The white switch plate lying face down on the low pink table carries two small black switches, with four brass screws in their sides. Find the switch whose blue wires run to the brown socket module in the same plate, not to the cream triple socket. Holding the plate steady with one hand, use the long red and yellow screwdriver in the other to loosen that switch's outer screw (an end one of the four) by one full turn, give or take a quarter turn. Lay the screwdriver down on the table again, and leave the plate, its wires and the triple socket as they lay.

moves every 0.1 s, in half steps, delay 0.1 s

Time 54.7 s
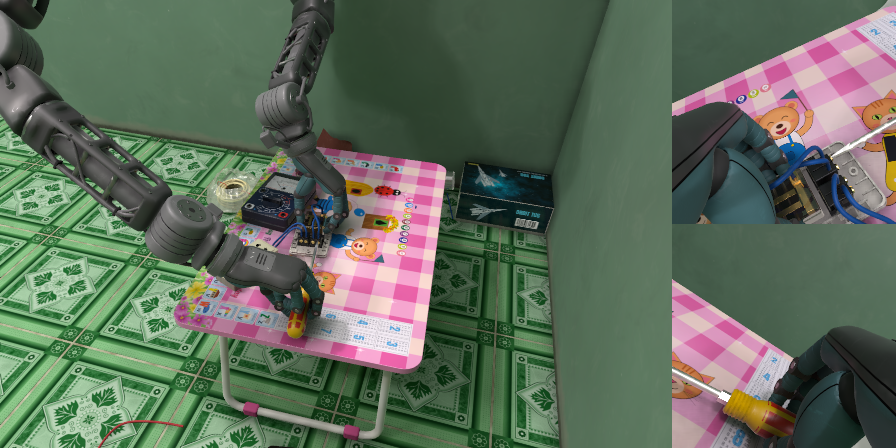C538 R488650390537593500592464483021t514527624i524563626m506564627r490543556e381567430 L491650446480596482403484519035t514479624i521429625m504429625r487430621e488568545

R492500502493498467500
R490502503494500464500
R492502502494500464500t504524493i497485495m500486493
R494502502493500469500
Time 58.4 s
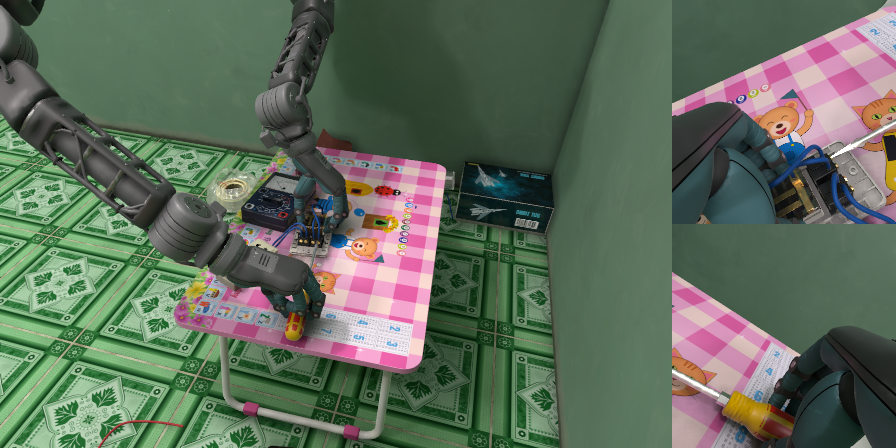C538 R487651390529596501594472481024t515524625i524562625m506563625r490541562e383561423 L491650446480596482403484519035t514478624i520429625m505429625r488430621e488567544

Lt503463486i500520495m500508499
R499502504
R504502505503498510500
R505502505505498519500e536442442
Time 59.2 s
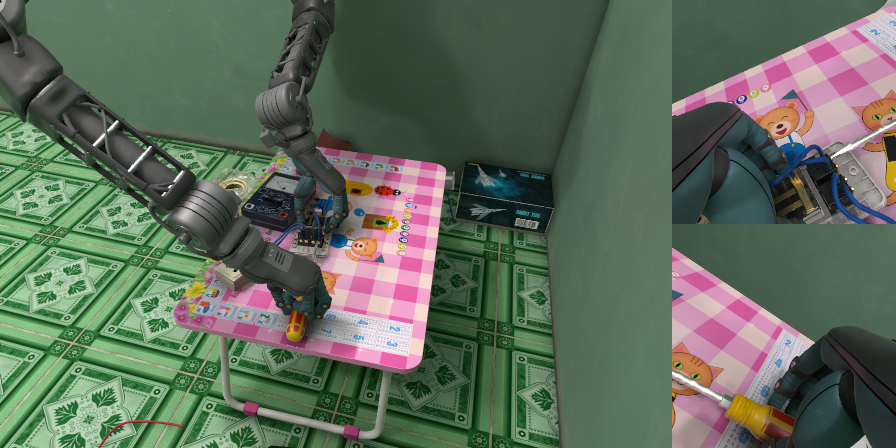C538 R488651391510599505598491481024t515524625i524562625m506563625r490541562e391549412 L491650446480596482403484519035t515478624i521429625m504429625r488430621e488568545

R502502499504502522500
hold
hold
R496500501499500496500
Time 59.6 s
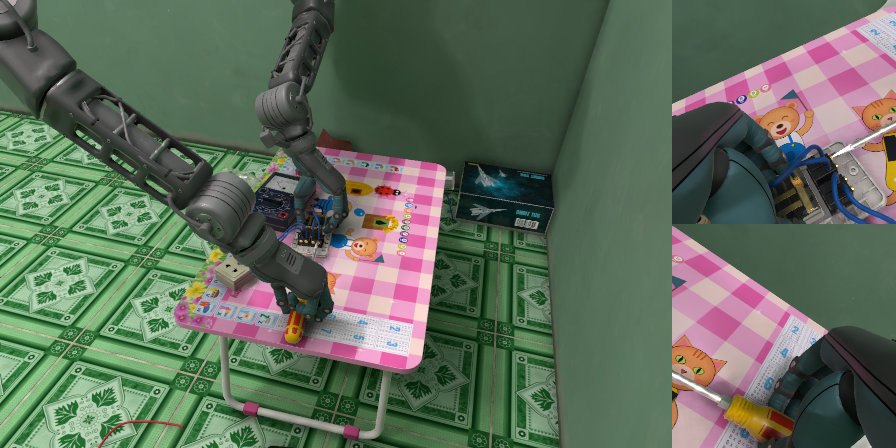C538 R488651391498600507598504480023t515524625i524562625m506563625r490541562e396548410 L491650446480596482403484519035t515478624i521429625m504429625r488430621e488567544

R496500501498500492500t501510497i499497499m500497499
R498500501497500490500t501511497i499496499m500496499r500500498
R498500501498500492500
Rr500501497
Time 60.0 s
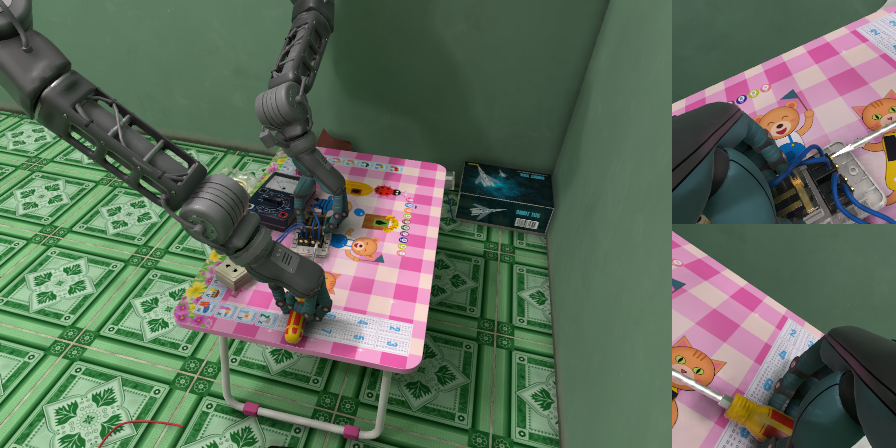C538 R488651391503600505598498480023t515526625i524562626m506564626r490541561e394548410 L491650446481596482403484519035t515478624i521429625m504429625r488430621e488567544

R498500501501500498500t501509498
hold
R500500500500500500500
hold
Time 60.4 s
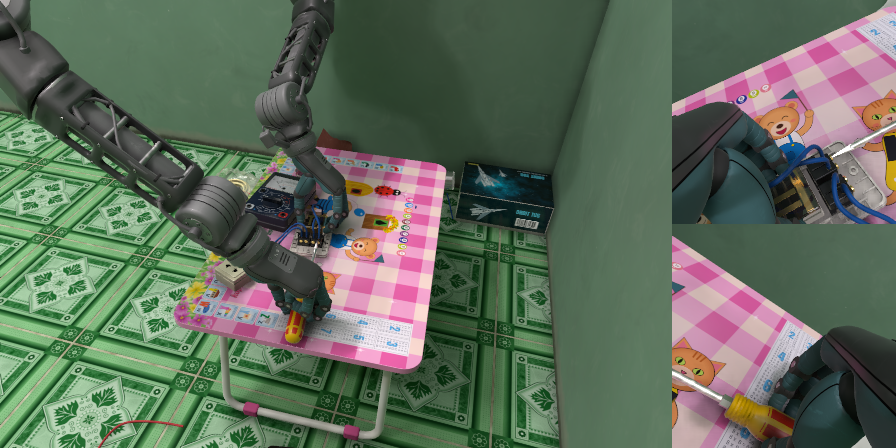C538 R487651391505600506598497480023t515526624i524563626m506564626r490542558e394548411 L491650446481596482403484519035t515478624i521429625m504429625r488430621e488567544

hold
R499500502498500494500
R499498502499500490500
R497498503499500488500
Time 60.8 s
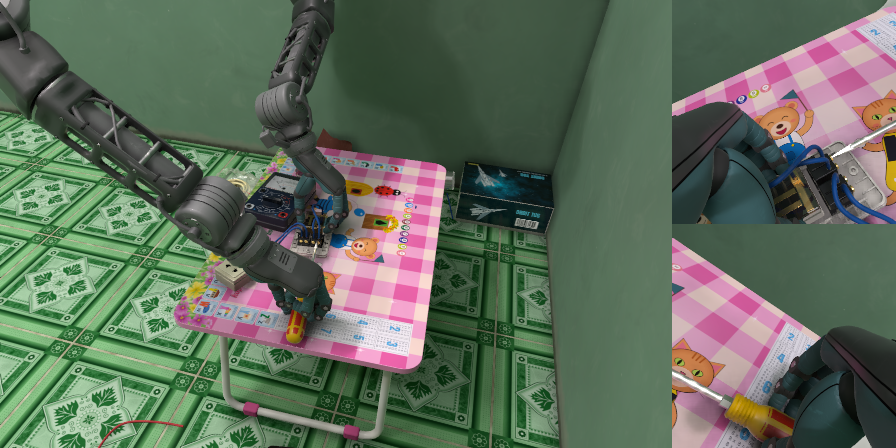C538 R488651391507600505598494480022t515526624i524563626m506564626r490542558e393548411 L491650446481596482403484519035t515478624i521429625m504429625r488430621e488567544

R497500503499500490500
R497502503498500494500
hold
hold
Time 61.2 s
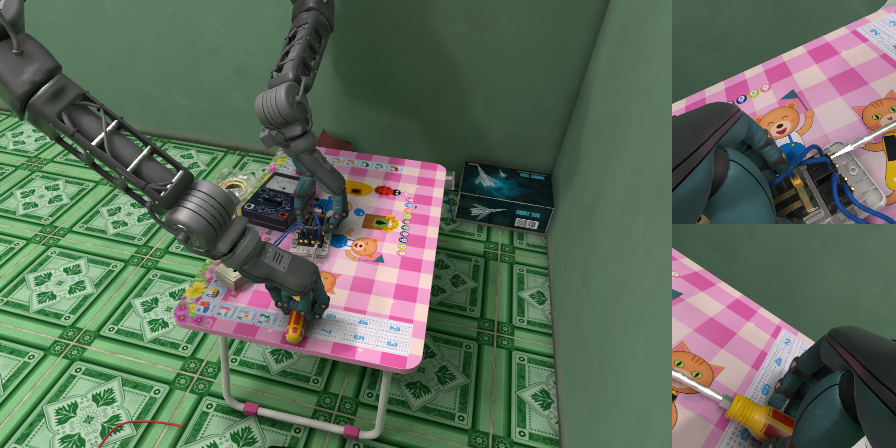C538 R487651391513599504597488481022t515526624i524563626m506564626r490542558e391549411 L491650446481596482403484519035t515478624i521429625m504429625r488430621e488567544

R499500502499500498500t501511498i499494499m499494498r500500499
R499500502499500496500t502519495i499490497m499490496
R499500502501500496500t503527491i498487495m499486494
R499500502501500496500i498487495r500501499
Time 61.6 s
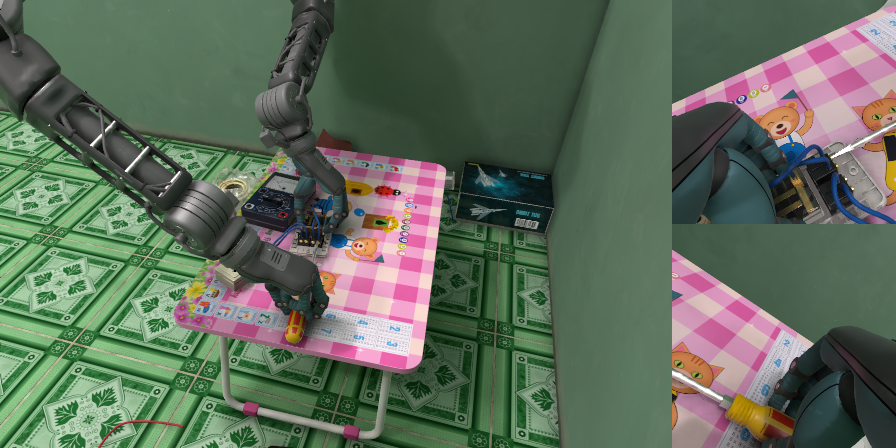C538 R487651391515599503597486481021t514526624i524562626m506563626r490542557e391549411 L491650446481596482403484519035t515478624i521429625m504429625r488430621e488567544

Rt504528490
Rt504528491i498487496r500501499
hold
hold
R502500506498498492500
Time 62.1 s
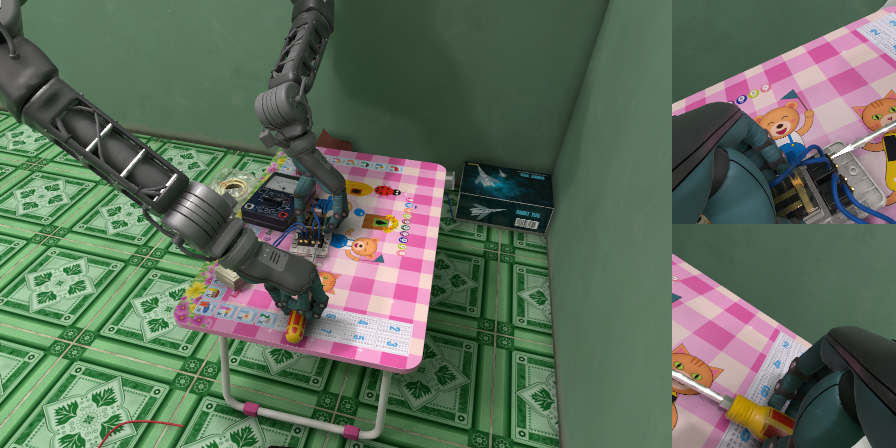C538 R487651391516599503597485481020t514527624i524562626m506563626r490543556e390550412 L491650446481596482403484519035t515478624i521429625m504429625r488430621e488567544

R500498506496498485500
R496500507497500480500e461556554
R493498506495500476500
R495498505494500472500
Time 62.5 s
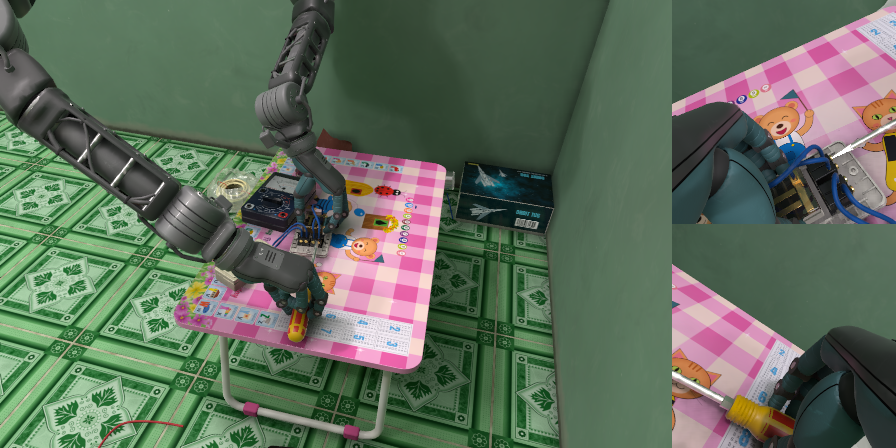C538 R488650391527596501595474482020t514527624i524561626m506563626r490543556e383561423 L491650446481596482403484519035t515479624i521429625m504429625r488430621e488567545

R491500505492500471500
R488502503492500473500
R488502503494500477500
R492502502496500485500
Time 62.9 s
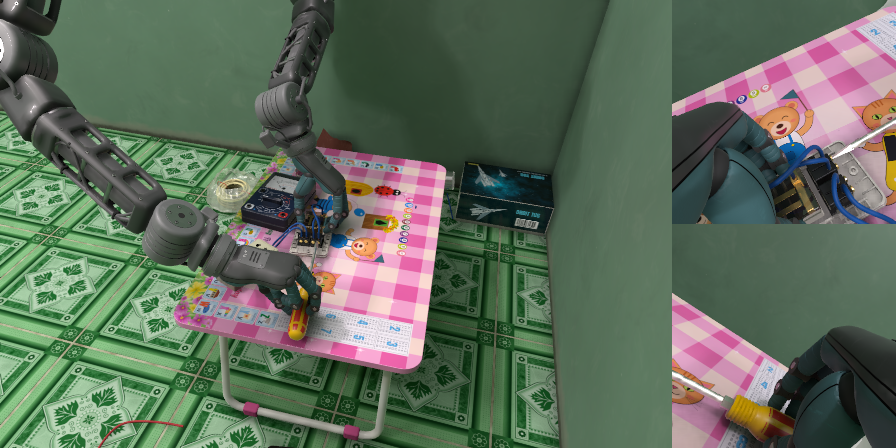C538 R487649392543590497589457483020t514527624i524562626m506563626r490543556e381572438 L491650446481596482403484519035t515479624i521429625m504429625r488430621e488567544

R498500501498502492500
hold
hold
hold
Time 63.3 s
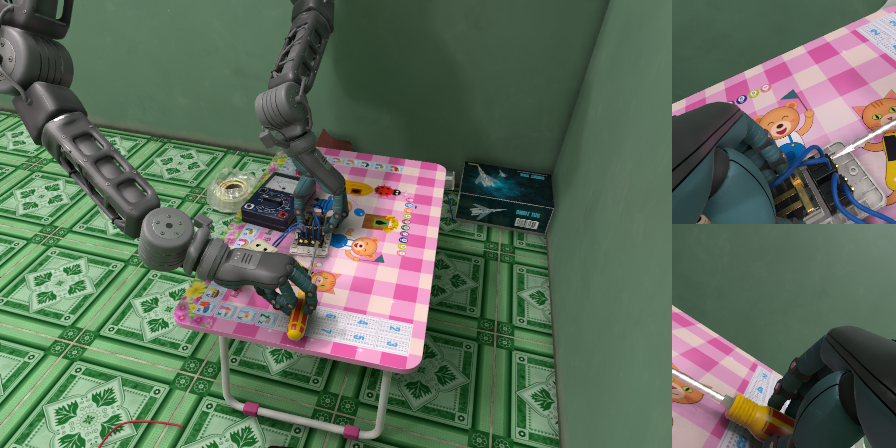C538 R487649392550587495585450484020t514528624i524562626m506563626r490543556e382576444 L491650446481596482403484519035t515479624i521429625m504429625r488430621e488567544

R502498499502498508500
R504498499502500516500
R503498495502500514500
R500500494501500510500
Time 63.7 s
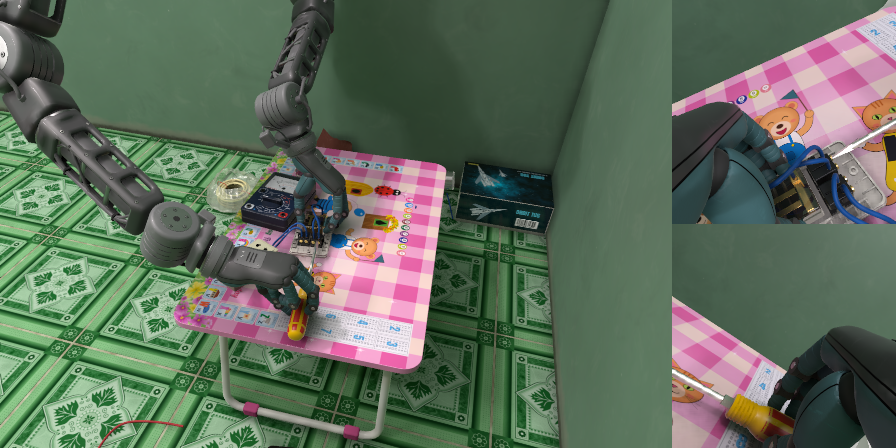C538 R487649392543590496589457483020t514528624i524562626m506563626r490543556e381573439 L491650446481596482403484519035t515478624i521429625m504429625r488430621e488567544

R498502494502502508500
R499504498500502508500
R498506501500502508500
R500504500500502506500
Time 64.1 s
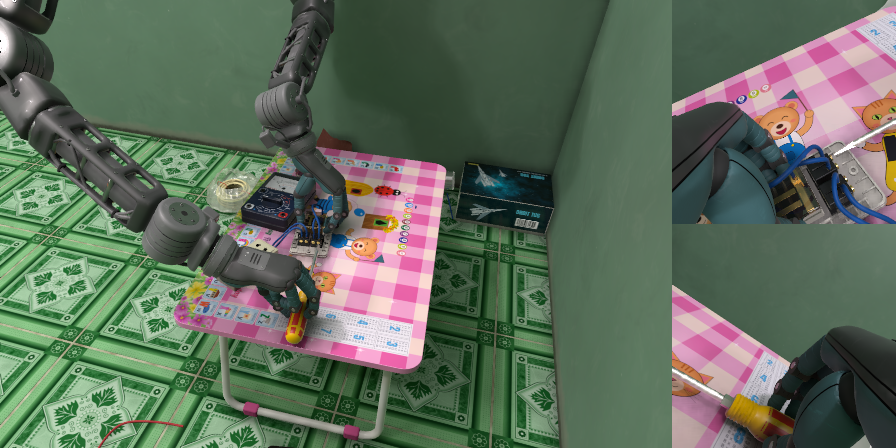C538 R487651391537593497591463482020t514528624i524562626m506563626r490543556e380569432 L491650446481596482403484519035t515478624i521429625m504429625r488430621e488567544

R498502499501502504500t504526491i498485495r500500499
R498502501501500504500t503520494i498489496m500490496
R498502501t501507499i499496499m500496499r500500501 Li500520494m500508497r500506498
Rt500499500i499501500m500501500r500500501
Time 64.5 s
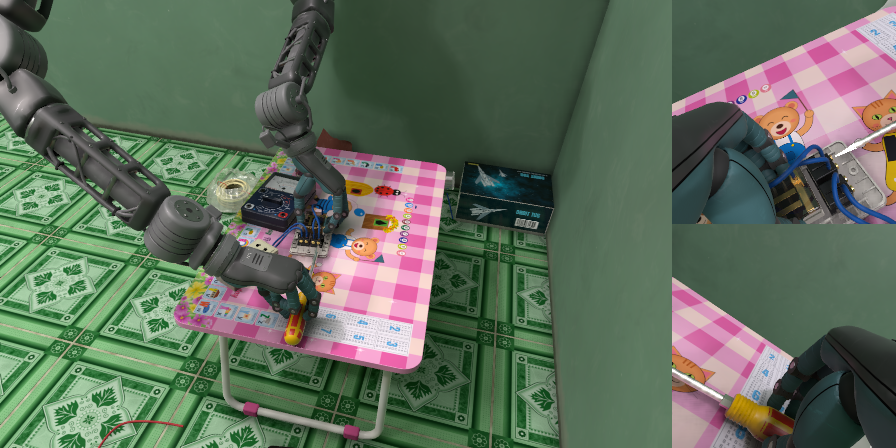C538 R487651390534594497592466481020t515527625i524562626m506563626r490543556e381567430 L491650446481596482403484519035t515478624i521429625m504429625r488430621e488567544

Rt500497500i500504500m500503500
Rt500496500i500506500m500506500
Rt500493499i500511499m500509499r500498504 L499508502
Rt500496500i500508500r500497506
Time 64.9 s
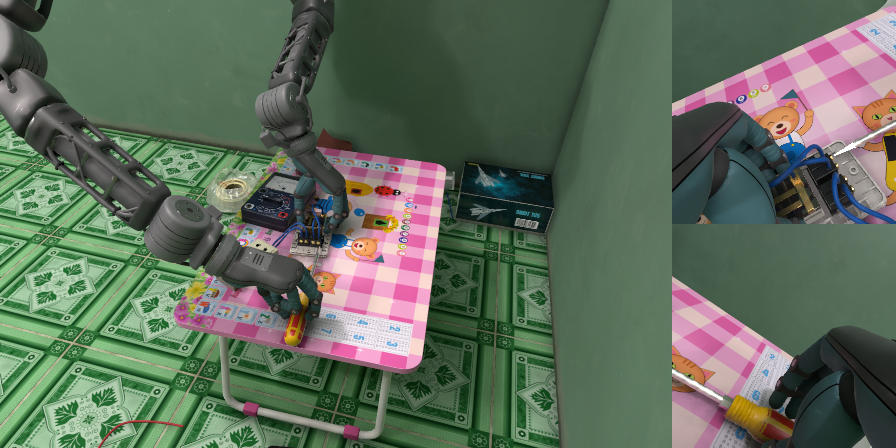C538 R487651390534594497592466481029t514523625i524567626m506567626r490543557e381567430 L491650446480596482403484519035t515479624i521429625m504429624r488430621e488567544

Rt501499500i500504500m500504500r500498507
Rr500499505
Rr500500503
Rr500500502
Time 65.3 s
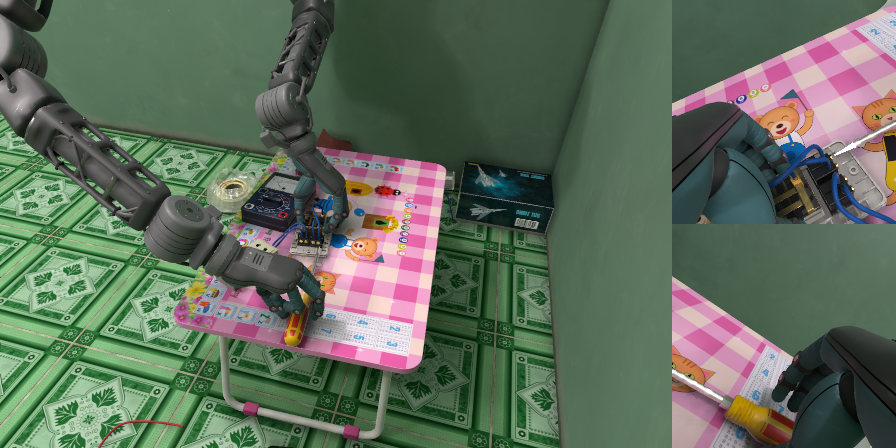C538 R487651390534594497592466481037t515521625i524573626m506573626r490540565e381567430 L491650446480596482403484519035t515479624i521429625m504429624r488430621e488567544

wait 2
R502500501502500508500
R504500501504500515500
R505498496503498520500
R501500498504498522500
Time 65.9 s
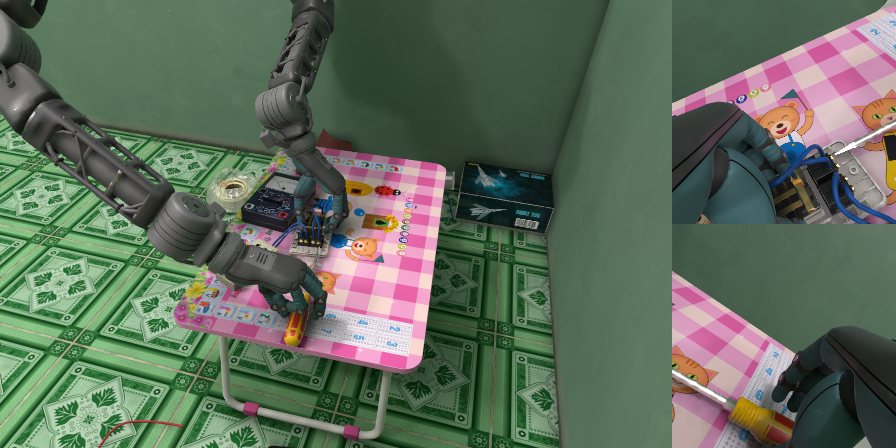C538 R487651391529596498594471481037t515521625i524573626m506573626r490540566e382562424 L491650446480596482403484519035t515479624i521429625m504429624r488430621e488567544

R499502496506500523500e546430435
R498504494508500529500
R499506498510498535500
R503506495511498539500
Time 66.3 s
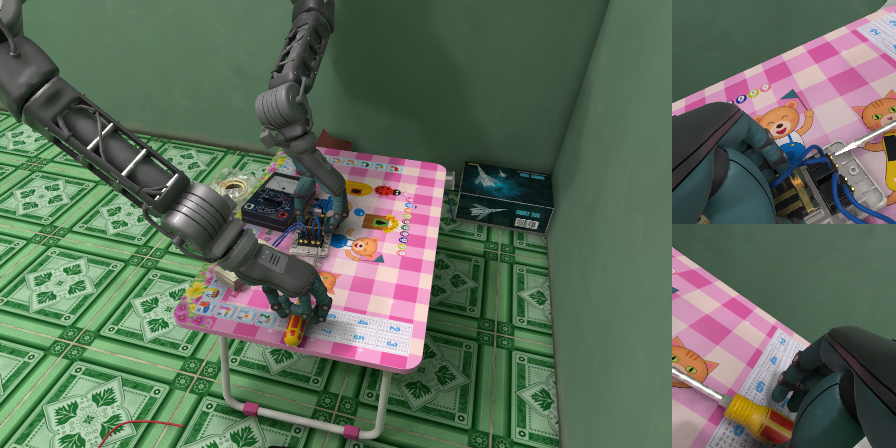C538 R487651390512599502598488482037t515521625i524573626m506573626r490540566e391548411 L491650446480596482403484519035t515479624i521429625m504429624r488430621e488568545

R503506497511498540500
R503504497509498533500
R501504498505498526500t500502500i500497500m500498500
R500504500504500515500t500506500i500493500m500494500
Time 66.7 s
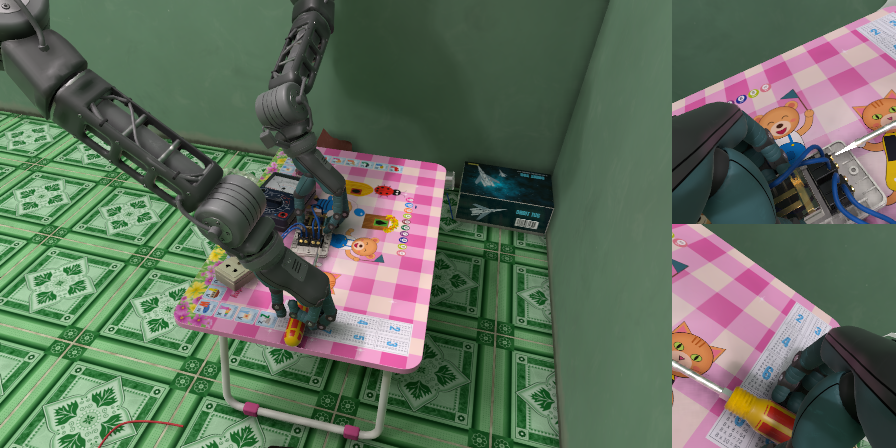C538 R487652389486599508597516483037t515521625i524573626m506573626r490540566e401548410 L491650446480596482403484519035t515479624i521429625m504429624r488430621e488568545

R501502502502500506500
Rt500506500i500493500m500494500
Rt500505500i500493500m500494500
Rt500500499i500498500m500497500
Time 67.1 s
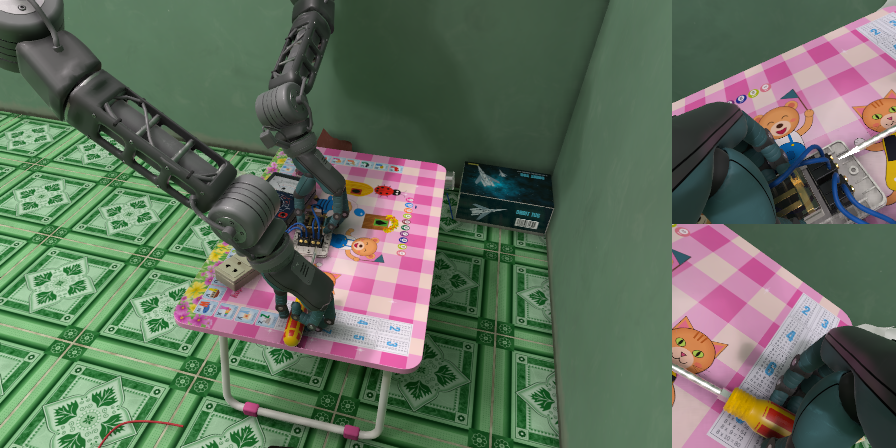C538 R487653389479597510596522484025t515526625i524566626m506566626r490540566e404549410 L491650446480596482403484519035t515479624i521429625m504429624r488430621e488568545

Rt501512497i499494498m500496498r500500499
Rt502523493i498490496m500492496r500500497
Rt503530490i498486495m500488494
Rt503528490r500500497
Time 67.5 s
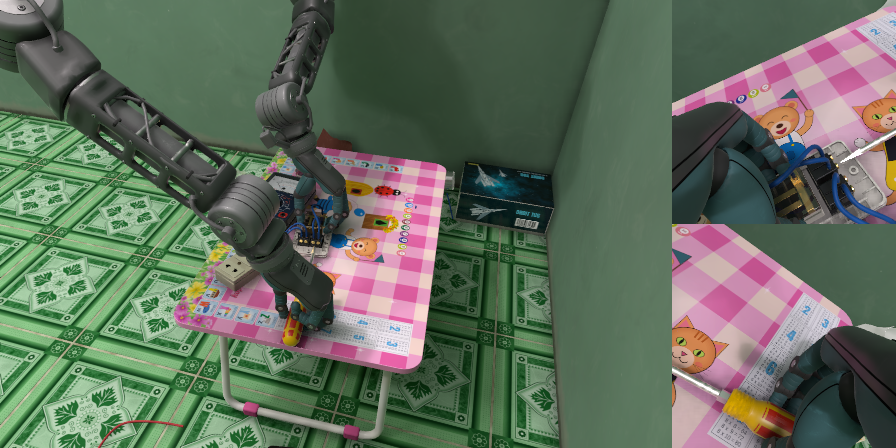C538 R487653389479597510596522484022t515527624i524564626m506565625r490540564e404549410 L491650446480596482403484519035t515479624i521429625m504429624r488430621e488568545

Ri498485495m499487494r500500497
Ri497485495
Rr500500497
hold
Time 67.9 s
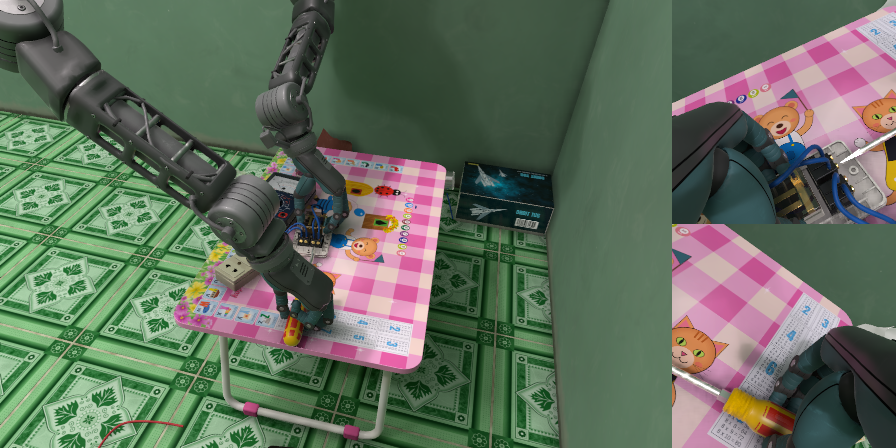C538 R487653389479597510596522484022t515528624i524564626m506565625r490540561e404549410 L491650446480596482403484519035t515479624i521429625m504429624r488430621e488568545

R500496500r500501497
R499492498499502498500
R500490500499502496500
R499492504498502494500m500487495r500501498
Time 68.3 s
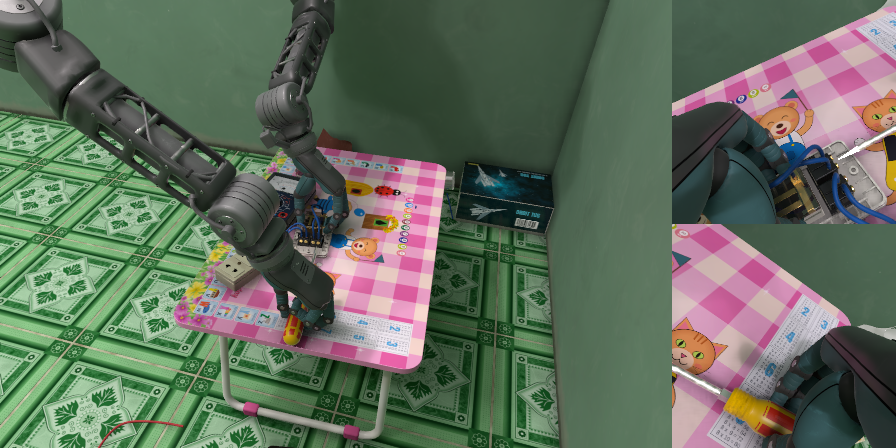C538 R487652388480597510596522483022t515528624i524564626m506565625r490541558e403548410 L491650446480596482403484519035t515479624i521429625m504429624r488430621e488568545

R502496506
R501498502499502498500
hold
R498500501
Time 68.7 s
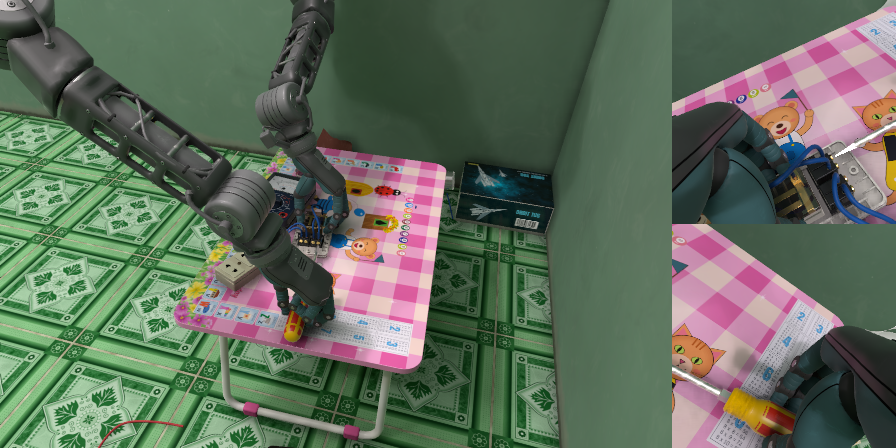C538 R487651389482598509597519482022t515528624i524564626m506565625r490542556e402548410 L491650446480596482403484519035t515479624i521429625m504429624r488430621e488568545

hold
hold
R498500501504498499500
R498500501505496496500
hold
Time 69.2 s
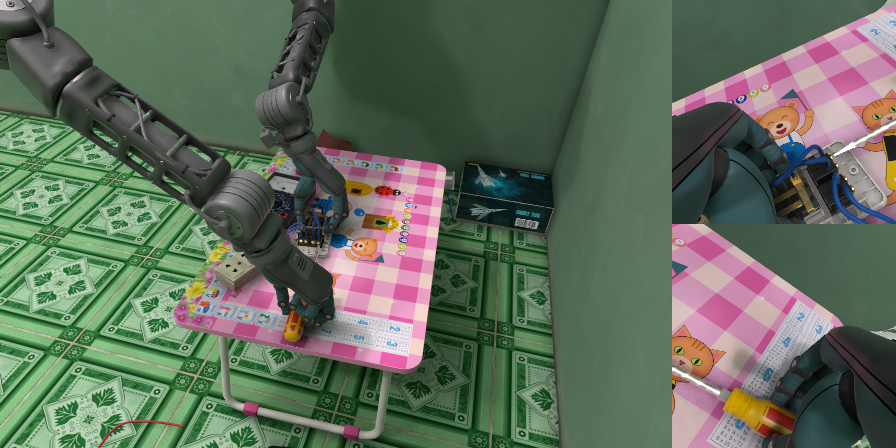C538 R487651389483598511597518483022t515528624i524564626m506565625r490542556e401548410 L491650446480596482403484519035t515479624i521429625m504429624r488430621e488568545

R500500500
hold
hold
hold
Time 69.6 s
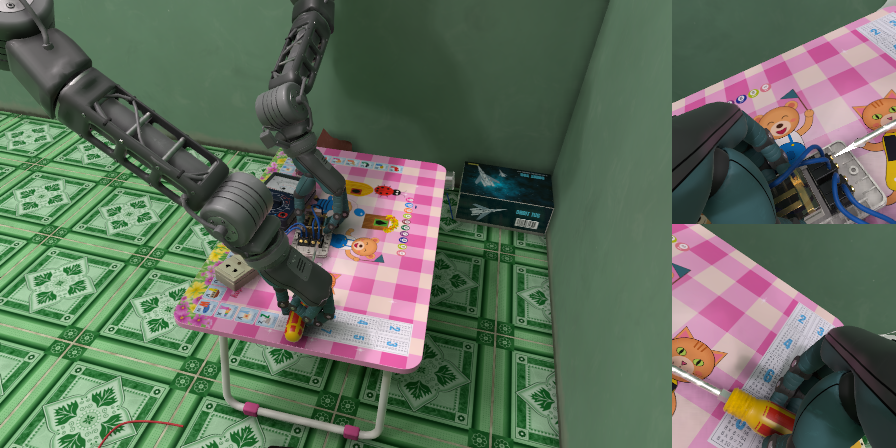C538 R487651389484598511597518484022t515528624i524564626m506565625r490542556e401548410 L491650446480596482403484519035t515479624i521429625m504429624r488430621e488568545

R501502502
R501502504
R500500506
hold
R499500504 Lm500507499r500505499
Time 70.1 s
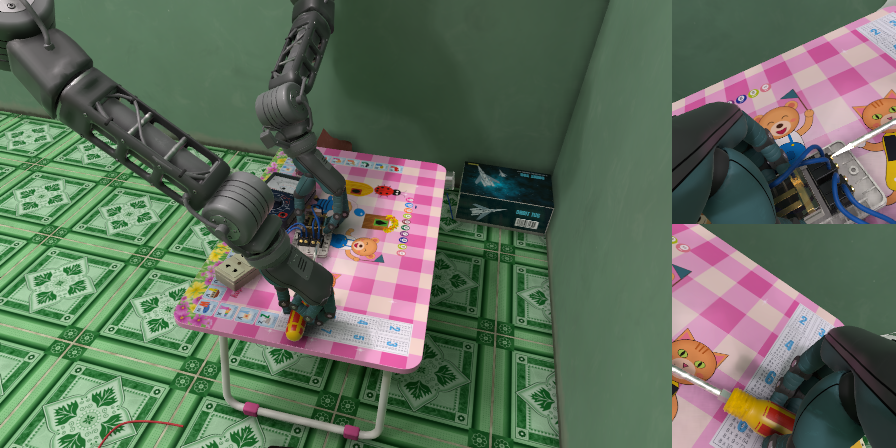C538 R487651390484598511597518484022t515528624i524564626m506565625r490542556e401548410 L491650446480596482403484519035t515479624i521429625m504429624r488430621e488568545

hold
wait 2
R499500502
R498500501501500496500
R496500501500500492500
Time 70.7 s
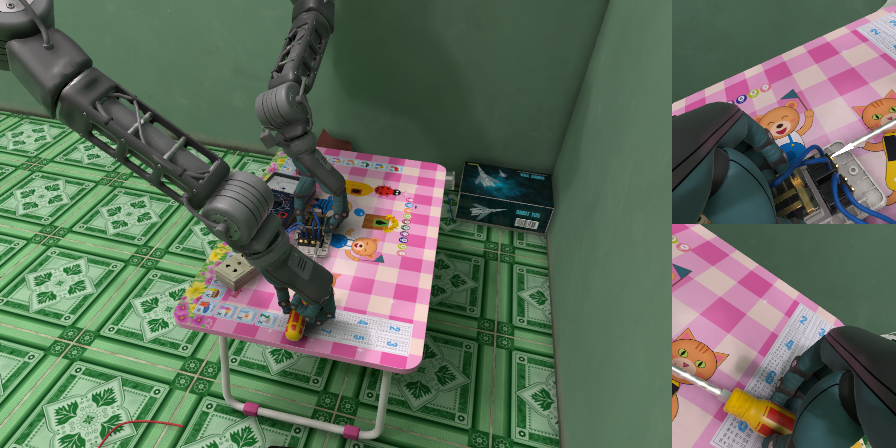C538 R487651390484598511597518484022t515528624i524564626m506565625r490542556e401548410 L491650446480596482403484519035t515479624i521429625m504429625r487430621e488568545

R498500501501498502500
R501500502502500514500
R502500501502500508500
R499500502499500496500
